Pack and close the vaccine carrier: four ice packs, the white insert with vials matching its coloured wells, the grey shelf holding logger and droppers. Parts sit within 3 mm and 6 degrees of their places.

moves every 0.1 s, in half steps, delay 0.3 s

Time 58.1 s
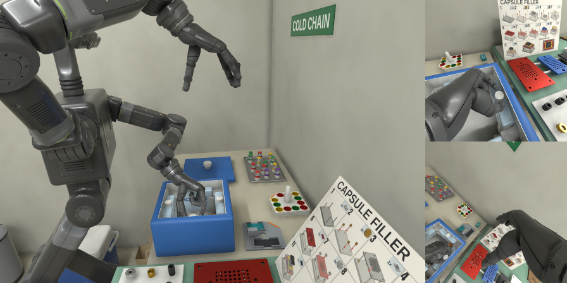C522 R498526408500600500597500523096t515488623i521606624m504606625r487607622l472604602e421499349 L479627417500581441400501501021t515478625i515429625m507455567r490460559l478460553e454588526

L499456506m500500502r500500502
L506436522504504500500r500500502e515454517
L516430549509508499500r500500502e515434540
L526430573513510499500m500500501l501500501e509424565
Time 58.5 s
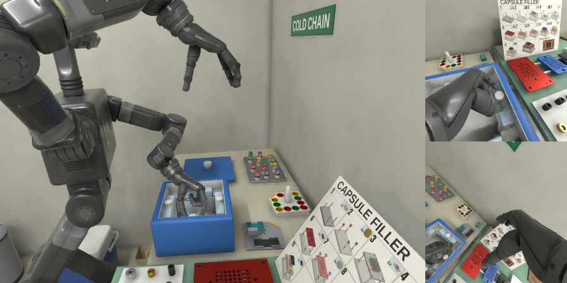C522 R498526408500600500597500523096t515488623i521606624m504606625r487607622l472604602e421499349 L479626417500581441400501501021t515477625i515428625m506456573r490460564l478461558e455588526

L531440589514514501500e498428574
L533448597516516500500e489428582
L533454600518516498500
L532458598518514498500
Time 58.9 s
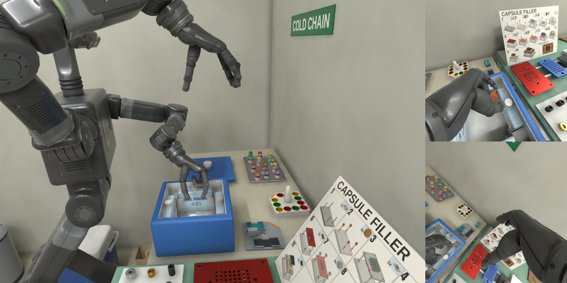C522 R498526408500600500597500523096t515488623i521606624m504606625r487607622l472604602e421499349 L482612426499584446400502506020t515477625i515429625m506456574r490460566l478461559e457576534

L533460597518516498500
L535462598520516497500
L535464603518516496500e462454561
L533466604518516496500e461456555
